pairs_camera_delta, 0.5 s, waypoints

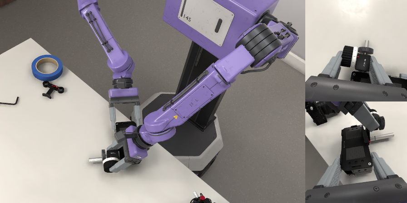R -90 78 1218, 8 100 -6, -97 6 -22, 70. L -120 177 1119, -67 53 52, -19 -80 57, 60. Camera 1840, 14 -59 -79

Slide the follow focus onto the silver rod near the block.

R: position x=-1 y=+0 z=+0 rotation rx=+0.1 ry=+0.6 rz=+0.4 grip=-10 | L: position x=+1 y=+0 z=+1 rotation rx=+0.3 ry=+0.4 rz=+0.1 grip=+15
